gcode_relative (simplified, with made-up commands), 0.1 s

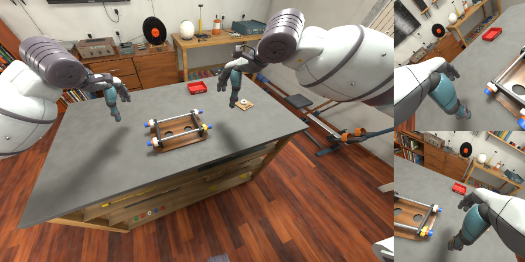R 649 -238 204, -4 15 -99, 100 -1 -4, 100, tips 22 -3 153, 34 116 155, 9 119 154. L 710 195 167, 0 0 -100, -99 15 0, 101, tips 22 3 153, 30 -118 155, 6 -119 154. Camera 221 -16 519, 63 -14 -76, -22 -98 0

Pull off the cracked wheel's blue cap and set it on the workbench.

T1 G91 G1 X-1.7 Y0.6 Z-6.6 A4.5 B1.1 C-0.6 S82.0
T1 M100 (thumb) 0.0 3.1 0.1
T1 M100 (index) 0.0 -2.8 -0.1
T1 M100 (middle) 0.0 -4.5 0.0
T2 G91 G1 X-4.6 Y-7.2 Z-0.6 A0.0 B0.0 C-4.0 S83.4
T2 M100 (thumb) 0.0 -3.3 0.0
T2 M100 (index) 0.0 3.3 -0.1
T2 M100 (middle) 0.0 3.5 0.0
